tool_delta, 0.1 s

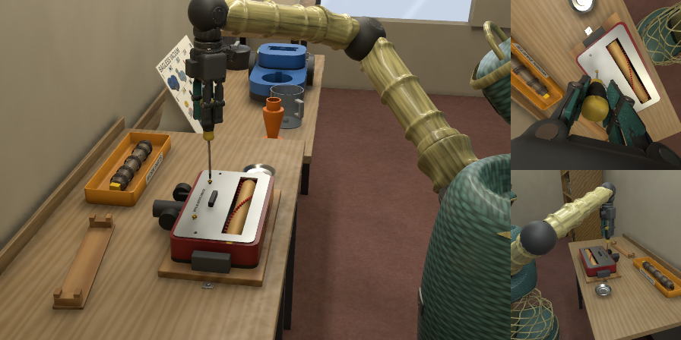R -100 529 1358, -2 100 -2, 49 -1 -87, 31. Camera 744, 1 44 90, 100 -2 0

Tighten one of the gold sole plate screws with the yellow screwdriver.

R500499507500500500490
